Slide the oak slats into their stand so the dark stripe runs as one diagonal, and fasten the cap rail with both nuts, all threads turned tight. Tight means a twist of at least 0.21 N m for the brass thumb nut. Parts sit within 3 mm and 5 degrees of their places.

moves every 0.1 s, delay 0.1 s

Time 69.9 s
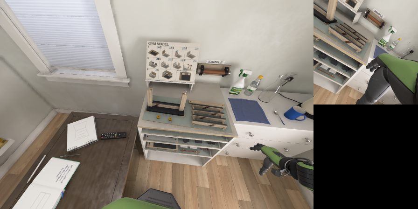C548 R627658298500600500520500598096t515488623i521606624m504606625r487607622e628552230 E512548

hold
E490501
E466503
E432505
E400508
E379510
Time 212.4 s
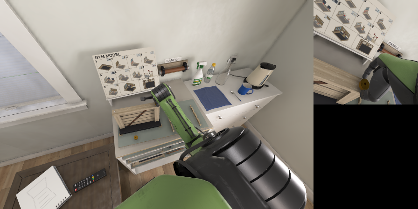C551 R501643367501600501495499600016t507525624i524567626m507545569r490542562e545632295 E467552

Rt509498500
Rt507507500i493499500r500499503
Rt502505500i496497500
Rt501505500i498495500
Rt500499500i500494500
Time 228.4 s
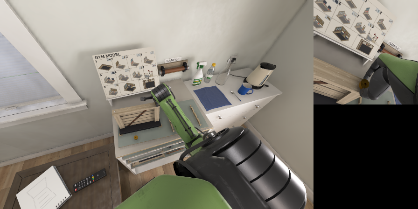C551 R500643367501600501495499600014t513526625i515566625m507544576r490541568e545632295 E467552

Rt502496500
hold
Ri500502500
hold
Ri500499500
Ri500501500m500500499r500500499
Rm500499499r500499498
Ri500501500
Rt500506500i500495500m499499499
hold
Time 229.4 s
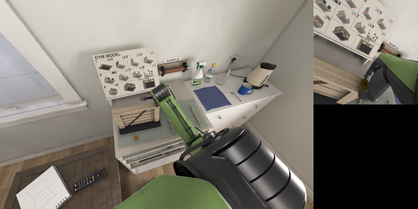C551 R500643367501600501495499600020t515523625i515571625m507544575r490540566e545632295 E467552

Rt500506500i500495500
Rt500501500i500495500
Ri500494500
R500500500t500505499i500496499
Rt501510498i501493498m500500498r500500498
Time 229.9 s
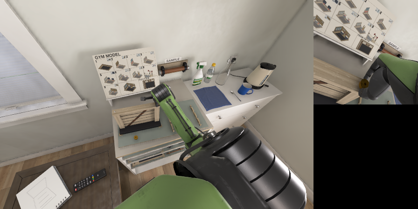C551 R500643367501600501495499600013t515526625i515565626m506543574r490540566e545632295 E467552

Rt502515496i502489496m500500497r500500497
Rm500500497
Rt501514496i502488496m500500497r500500497
Rm500500497r500500497
Rt501513497m500500497
Ri501488497m500500497r500500497
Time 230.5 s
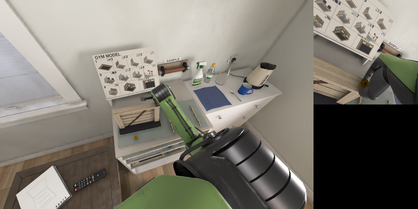C551 R500643367501600501495499600011t515528624i516565625m506543569r490540561e546632295 E467552

hold
Rm500500497r500501497
hold
Rm500500497r500501498
hold
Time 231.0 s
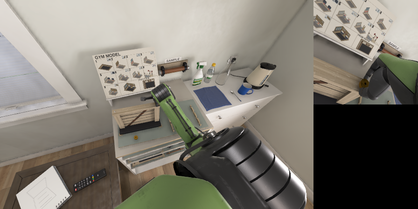C551 R500643367501600501495499600012t515528625i515565625m506544565r490541557e546632295 E467552

hold
Rm500501499r500501499
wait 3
Rt501507498i501493498m500500501r500500501
Rt500496500i500504500m500500502r500499502
Rt498495500i501505500m500500503r500499503
Rt493497500i506503500m500500503
Rt487502500i512498500r500500502
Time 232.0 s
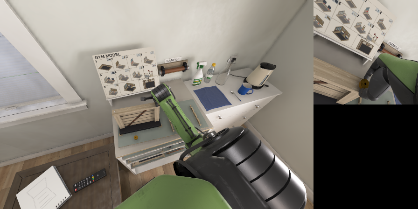C551 R500643367501600501495499600017t514524625i516569625m506544565r490542558e545632295 E467552

Rt485507500i515493500m500500502r500500502
Rt490509500i511492500
Rt498510500i503491499m500500502
Rt506512500i495489498r500500501
Rt510513499i493487497
